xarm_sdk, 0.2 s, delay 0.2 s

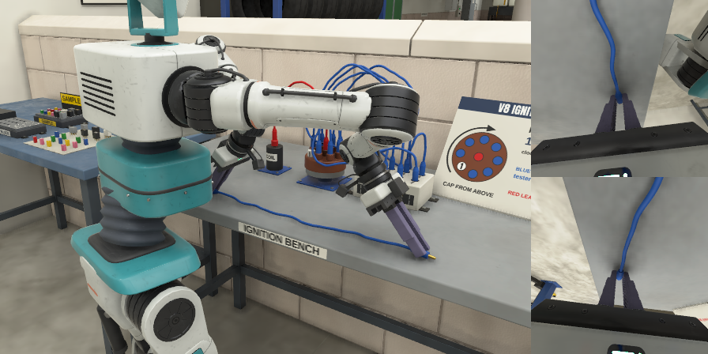R 428 -463 21, 16 -62 -77, 97 25 0, 15. L 279 128 23, -14 56 -82, -97 -24 0, 15. Base. Camera -406 -948 521, 60 73 -34, 77 -64 -1
right.set_servo_cartesian([428.0, -463.1, 20.6, 179.7, 39.7, 104.2])
right.set_gripper_position(96)
left.set_servo_cartesian([279.0, 128.4, 22.9, -179.7, 35.3, -75.8])
left.set_gripper_position(97)
base.move(0.0, 0.0, 0.0)

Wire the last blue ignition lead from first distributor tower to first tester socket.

right.set_servo_cartesian([421.7, -439.7, 63.0, 178.5, 13.5, 103.7])
right.set_gripper_position(3)
left.set_servo_cartesian([295.7, 121.3, 62.9, -180.3, 13.4, -76.1])
left.set_gripper_position(0)
base.move(0.1, 0.1, 0.0)
